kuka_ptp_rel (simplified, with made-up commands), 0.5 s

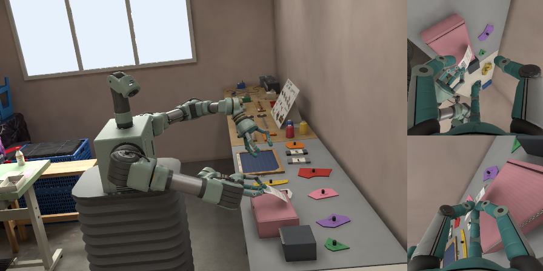R joints 69 4 -107 111 47 -136 -24, 533 56 158, 95 2 -30, -30 -1 -95, 0, tips 0 -9 146, 6 3 146, -6 3 146. L joints 82 59 -74 112 105 -69 -96, 552 198 277, 45 -50 -74, 89 30 33, 80, tips 0 48 147, 42 -24 147, -41 -24 146. Torso joints 399. Base. Camera 362 -1460 934, -3 95 -32, 99 -1 -11

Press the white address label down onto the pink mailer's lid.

R: PTP_REL {A1 -0.97, A2 -0.64, A3 -3.59, A4 -3.28, A5 -4.03, A6 4.80, A7 0.55}
L: PTP_REL {A1 -3.28, A2 -5.61, A3 -1.57, A4 -2.33, A5 -7.56, A6 2.26, A7 3.32}
L: GRIP(79.9)
